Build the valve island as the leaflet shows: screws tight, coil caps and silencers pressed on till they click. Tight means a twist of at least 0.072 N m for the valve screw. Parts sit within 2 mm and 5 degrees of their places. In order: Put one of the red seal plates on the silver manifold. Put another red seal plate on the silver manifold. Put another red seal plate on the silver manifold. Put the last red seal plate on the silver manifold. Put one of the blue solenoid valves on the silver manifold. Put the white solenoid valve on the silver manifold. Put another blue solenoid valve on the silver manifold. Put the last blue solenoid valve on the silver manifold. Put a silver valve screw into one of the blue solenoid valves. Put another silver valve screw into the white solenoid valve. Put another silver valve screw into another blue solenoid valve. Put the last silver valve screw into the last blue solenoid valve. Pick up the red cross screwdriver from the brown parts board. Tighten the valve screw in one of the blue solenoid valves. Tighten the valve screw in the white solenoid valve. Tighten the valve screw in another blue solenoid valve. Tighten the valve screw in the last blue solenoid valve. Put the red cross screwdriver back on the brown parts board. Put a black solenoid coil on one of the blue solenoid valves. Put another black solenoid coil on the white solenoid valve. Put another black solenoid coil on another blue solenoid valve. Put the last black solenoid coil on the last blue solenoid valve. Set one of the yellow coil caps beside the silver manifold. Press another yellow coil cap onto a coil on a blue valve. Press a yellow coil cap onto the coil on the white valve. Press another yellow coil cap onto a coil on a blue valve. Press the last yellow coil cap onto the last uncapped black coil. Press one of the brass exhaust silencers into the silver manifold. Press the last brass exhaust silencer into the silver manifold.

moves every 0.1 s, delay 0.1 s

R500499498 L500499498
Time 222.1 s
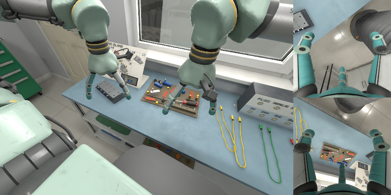C546 R532571313500600500413500550142t500418647i571541647m429541647e592519278 L465574332500600500586500450142t500582647i571459647m429459647e398506313 E531546

B501502504
B502507515
B505515530
B507522545
L496500502 B508529558
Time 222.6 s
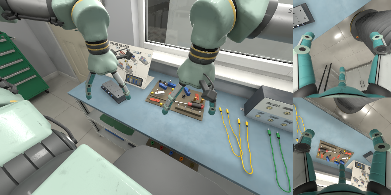C546 R531571314500600500413500550142t500418647i571541647m429541647e592519277 L464574333500600500586500450142t500582647i571459647m429459647e398507315 E531546

B509534567
B510537573
R499498498 B510538576
B510537575
B510535571
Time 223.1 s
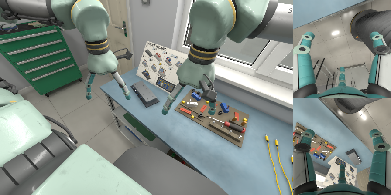C546 R531571313500600499413501550142t500418647i571541647m429541647e595519273 L465574332500600500586499450142t500582647i571459647m429459647e401507313 E531546

B509531563
B507526553
B506519539
B504512524
B502505511
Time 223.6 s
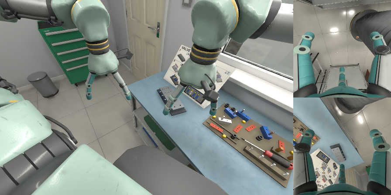C546 R532571313500600499413501550142t500418647i571541647m429541647e594519277 L465574332501600500586499450142t500582647i571459647m429459647e399506312 E531546

B504504511
B509507523
B514513538
B519519552
B523524563
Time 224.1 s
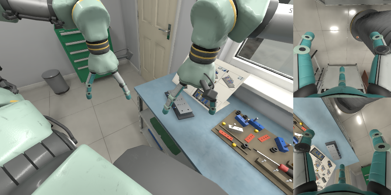C546 R531571314500600500413500550142t500418647i571541647m429541647e591519280 L465574333500600500586500450142t500582647i571459647m429459647e396507315 E531546

B526526571
B527528574
B527528575
B525527573
B523524567
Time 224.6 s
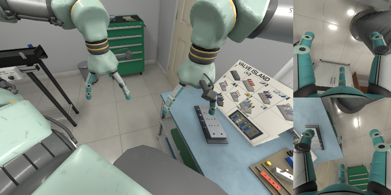C546 R531571313500600499413501550142t500418647i571541647m429541647e593519273 L465574332500600500586500450142t500582647i571459647m429459647e400507313 E531546

B521521557
B517516545
B511511532
B506506516
hold
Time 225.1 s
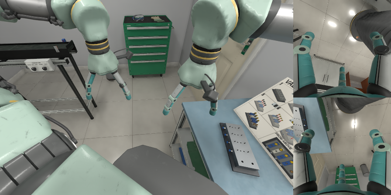C546 R532571312500600499413501550142t500418647i571541647m429541647e593519275 L465574331500600499586499450142t500582647i571459647m429459647e399506312 E531546

hold
hold
hold
hold
hold
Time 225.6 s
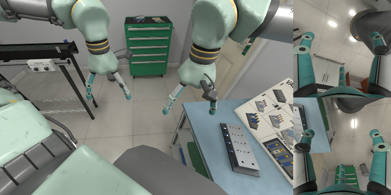C546 R532571313500600499413500550142t500418647i571541647m429541647e592519278 L465574332500600500586500450142t500582647i571459647m429459647e398506313 E531546

hold
hold
hold
E490500
R500499499 L500499499 E467500
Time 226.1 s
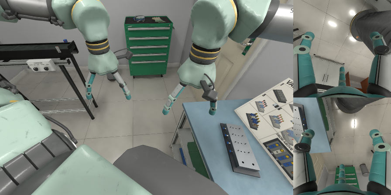C546 R532571313500600499413500550142t500418647i571541647m429541647e592519278 L465574332500600500587500450142t500582647i571459647m429459647e398507313 E531546

E435500
E402500
E374500
E355500
E348500
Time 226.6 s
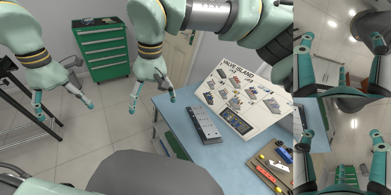C546 R495571319500600499401500510142t500418647i571541647m429541647e564519312 L426574309500600500599500490142t500582647i571459647m429459647e373507264 E506546

E353500
E371500
E398500
E434500
hold
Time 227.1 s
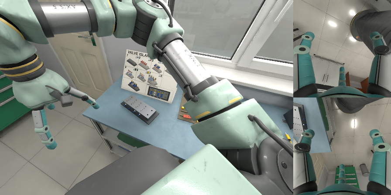C546 R439571295501600500417500444142t500418647i571541647m429541647e497519334 L392574243500600500583500555142t500582647i571459647m429459647e380507175 E467546

hold
hold
hold
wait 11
R513504507500502500500t500502500i499499500m501499500
R526509515500505500500t500510500i492495500m508495500
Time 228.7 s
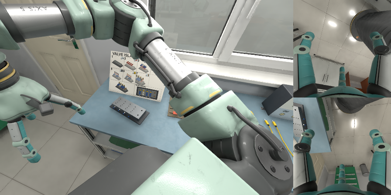C546 R434571290501600500422500438142t500418647i571541647m429541647e489519333 L391574235500600500579500562142t500582647i571459647m429459647e385507165 E462546

R541515525500507500500t500512500i490494500m510494500
R550518530500509500500t500510500i491495500m509495500
R554520533500510500500t500507499i491495499m509495499
R555521534500510500500t500506500i491495500m509495500
R554521533500510500500t500505500i490495500m510495500
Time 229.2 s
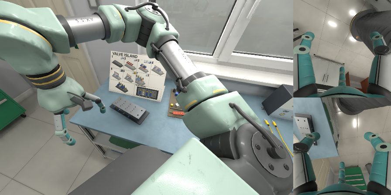C546 R451578301500600500415500447118t500432647i558533647m442533647e504525345 L392574235500600500579500562142t500582647i571459647m429459647e385507165 E462546

R554521533500510499500t500506500i490494500m510494500
R554520533500510499500t500507500i490494500m510494500
R555520534500510499500t500508500i490494500m510494500
R555521534500510500500t500508500i490494497m510494497
R555521533500510500500t500508500i490494493m510494493
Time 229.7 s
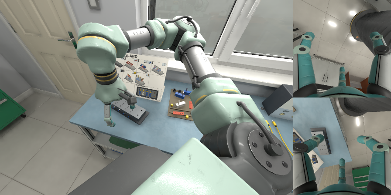C546 R474588316500600500408500461088t500443647i543525647m457525647e533534355 L391574235500600500579500562142t500582647i571459647m429459647e384507165 E462546

R554521533501510500500t500508500i490494489m510494489
R554521533501510499500t500509499i490494489m510494489
R554521533501510499500t500512493i496498494m504498494
R554521533500510500500t500512490i497498497m503498497
R554521533500510500500t500512488
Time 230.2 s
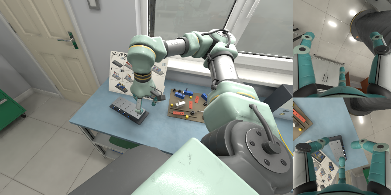C546 R499598332500600500403500476054t500458645i528516634m472516634e565543353 L391574235500600500579500562142t500582647i571459647m429459647e384507165 E462546

R554521533500510500500t500509496i496498497m504498497
R553522533501510499500t500509499i486492492m514492492
R553522533501510499500t500497502i500501500m500501500
R553523533501510499500t500499497i502501501m498501501
R552523533501510500500t500498497i507504504m493504504
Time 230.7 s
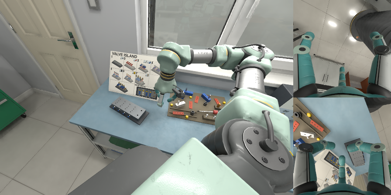C546 R520607346500600499400500490032t500472636i520511629m480511629e592551341 L391574235500600500579500562142t500582647i571459647m429459647e384507165 E462546

R552524532501510500500t500501497
R552525532501510500500i502501501m498501501
R552526532501510500500
R551527532501510500500
R551527531500510500500
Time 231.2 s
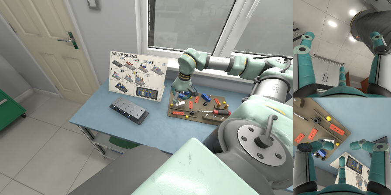C546 R546620363500600500400500508043t500470633i526515633m474515633e607555328 L391574235500600500579500562142t500582647i571459647m429459647e384507165 E462546

R551527531500510499500
R551527531501510499500
R547527529501509499500
R534527520501506500500
R519525511501503500500
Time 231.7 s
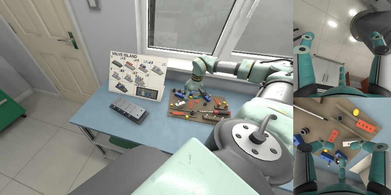C546 R567632377500600499402500522044t500470633i526515633m474515633e610555324 L391574235500600500579500562142t500582647i571459647m429459647e384507165 E462546

R507517503
R501507500501501500500
hold
hold
R500498498
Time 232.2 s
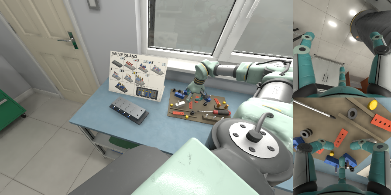C546 R574641381500600500403500526044t500470633i526515633m474515633e609556326 L391574235500600500579500562142t500582647i571459647m429459647e384507165 E462546

hold
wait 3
R500497499
R500497498
hold
hold
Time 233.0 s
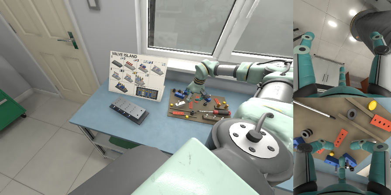C546 R574641381500600500404500526044t500470633i526515633m474515633e610556325 L391574235500600500579500562142t500582647i571459647m429459647e384507165 E462546

hold
R499498499
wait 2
R500498499
hold
R501502499
R502510498
R503519498
R502526498
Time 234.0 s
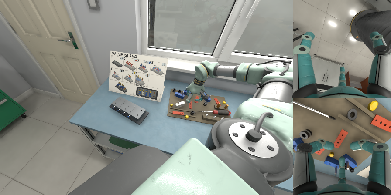C546 R574643381500600500404500526044t500470633i526515633m474515633e609556326 L391574235500600500579500562142t500582647i571459647m429459647e384507165 E462546

R500527499500500500500
R500523499
R500515499
hold
hold
